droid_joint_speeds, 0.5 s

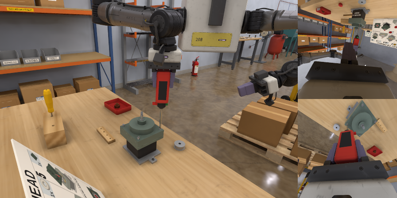R joints 96 51 -101 100 93 -84 -129, 533 -282 287, -1 0 -100, -3 -100 0, 42. L joints 97 36 -130 112 23 17 50, 443 30 231, -4 -91 -42, 100 -4 0, 0. Torso joints 475. Base. Camera 1073 -327 467, -91 0 -41, -1 100 2

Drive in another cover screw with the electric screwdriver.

[0.00, 0.00, 0.00, 0.00, 0.00, 0.00, 0.00, 0.66, 0.00, 0.00, 0.00, 0.00, 0.00, 0.00, 0.00, 1.00, 0.000, 0.000, 0.000, 0.000]
